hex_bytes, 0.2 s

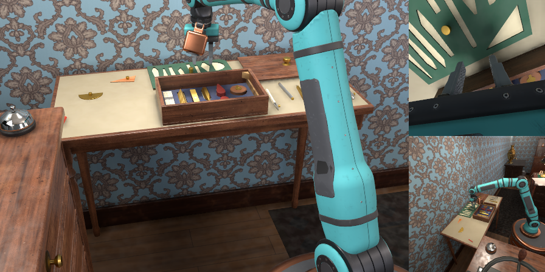R -17 608 1453, 1 100 -1, 100 -1 -5, 43. Camera 688, -1 53 85, 100 2 0

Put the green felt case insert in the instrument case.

9696F089E8038117F09AF
